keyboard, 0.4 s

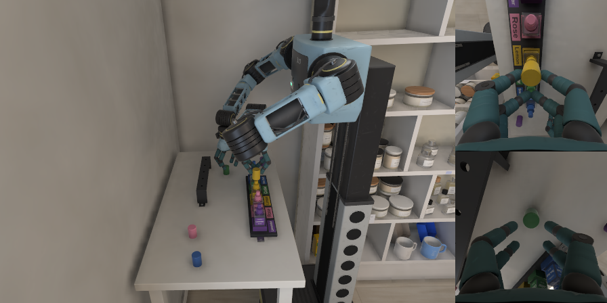R -26 680 1195, 0 100 0, 86 0 51, 40, tips 18 -28 131, 19 28 131, -19 28 131, -19 -28 131. L 84 591 996, 0 100 -1, -100 0 1, 24, tips 19 20 130, 19 -20 131, -19 -7 127, -19 7 127. Base. Camera 741, -2 46 89, 100 4 0

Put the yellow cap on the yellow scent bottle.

L> f13 i1 l1 x15 thumb 0 -11 -6 index 0 16 -11 middle 0 14 -9 ring 0 -15 -9
